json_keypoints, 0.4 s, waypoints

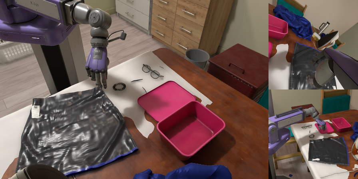R 330 484 163, 1 0 -100, 100 9 1, 32, tips 15 22 122, 24 69 123, 6 69 123, -8 31 78, -18 32 70. Camera 896 706 695, -71 -13 -69, -18 98 0
{"arm": {"points": [329.0, 483.9, 283.1, 303.8, 481.3, 162.9, 355.4, 486.1, 163.2], "thumb": [15.3, 22.2, 121.8], "index": [23.8, 68.8, 122.6], "middle": [6.0, 69.1, 122.6], "ring": [-8.5, 31.4, 78.1], "little": [-18.3, 32.3, 70.4]}}

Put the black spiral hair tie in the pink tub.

{"arm": {"points": [249.9, 501.6, 218.6, 223.7, 498.9, 98.7, 275.8, 503.9, 98.6], "thumb": [15.3, 23.3, 122.3], "index": [23.4, 70.0, 123.0], "middle": [6.0, 69.0, 122.6], "ring": [-8.6, 31.4, 77.7], "little": [-17.6, 32.5, 71.1]}}
